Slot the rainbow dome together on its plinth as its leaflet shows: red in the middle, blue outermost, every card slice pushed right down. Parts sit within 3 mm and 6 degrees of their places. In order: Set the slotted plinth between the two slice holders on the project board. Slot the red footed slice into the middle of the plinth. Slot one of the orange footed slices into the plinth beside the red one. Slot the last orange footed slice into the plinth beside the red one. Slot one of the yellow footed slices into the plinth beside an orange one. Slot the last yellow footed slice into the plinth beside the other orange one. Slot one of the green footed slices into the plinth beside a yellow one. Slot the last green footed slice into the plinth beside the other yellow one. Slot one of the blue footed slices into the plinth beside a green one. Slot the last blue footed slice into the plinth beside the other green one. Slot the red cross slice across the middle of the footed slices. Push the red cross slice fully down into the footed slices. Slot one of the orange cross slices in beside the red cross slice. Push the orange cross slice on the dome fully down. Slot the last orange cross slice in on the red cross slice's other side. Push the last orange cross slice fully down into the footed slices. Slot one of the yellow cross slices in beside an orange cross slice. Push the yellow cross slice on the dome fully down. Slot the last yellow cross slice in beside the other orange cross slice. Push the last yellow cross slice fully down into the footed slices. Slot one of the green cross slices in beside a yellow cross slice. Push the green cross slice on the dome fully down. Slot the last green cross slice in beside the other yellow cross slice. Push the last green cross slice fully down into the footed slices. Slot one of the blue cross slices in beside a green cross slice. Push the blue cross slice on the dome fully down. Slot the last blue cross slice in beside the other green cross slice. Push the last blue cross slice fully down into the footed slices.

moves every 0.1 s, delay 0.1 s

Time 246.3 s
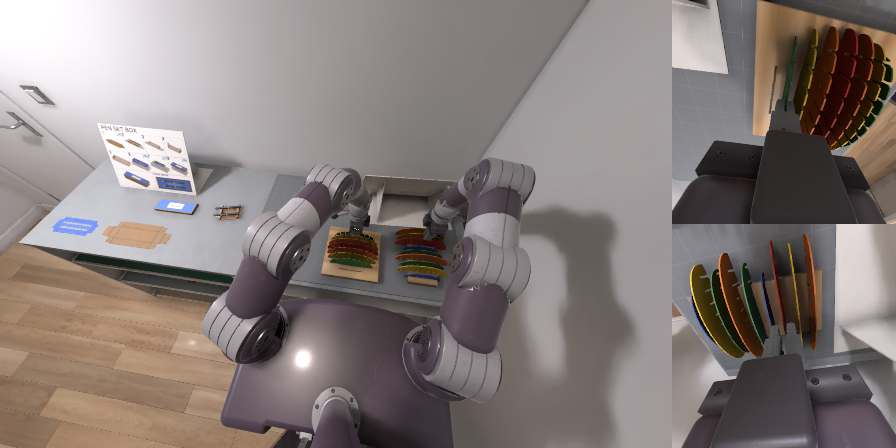C557 R588693360499600500515500599010e574579321 L518700366500600500484500401001e494588329

L499499499
hold
hold
hold
L499499499500500500510
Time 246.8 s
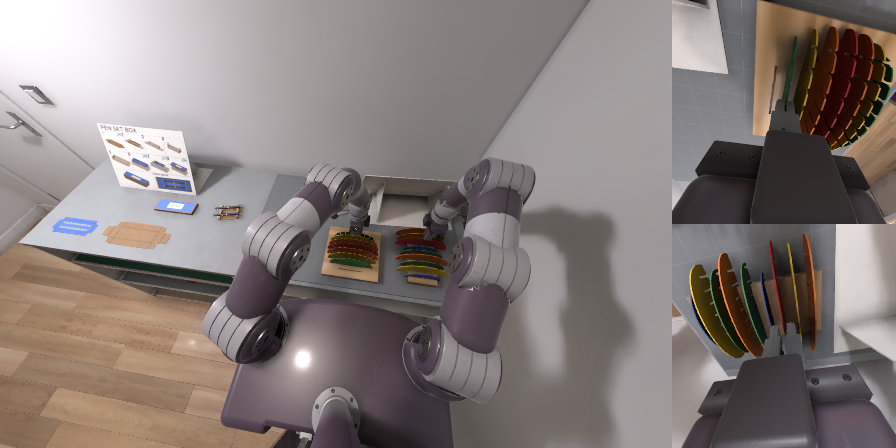C557 R588693360499600500515500599010e574579321 L518700366500600499484499401001e494588329

L499499499500500500508
hold
hold
L499497499
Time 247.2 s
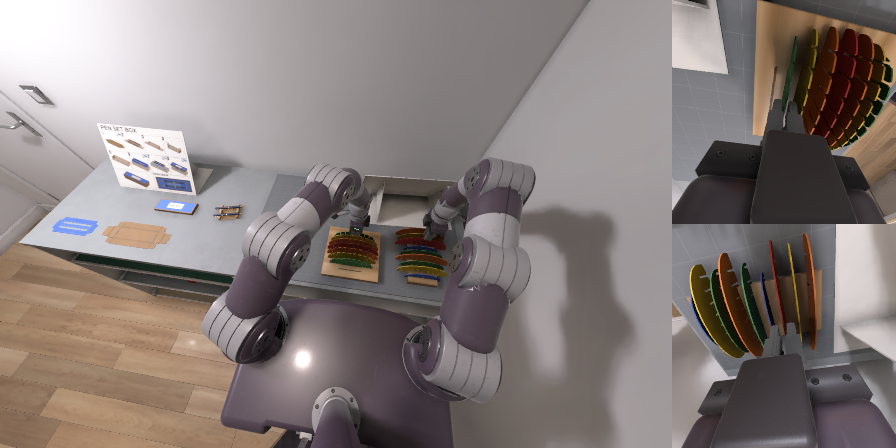C557 R588693360499600500515500599010e574578321 L518700366500600499484499401008e494588329

L499491499
L498483499
L493474498
L485472496
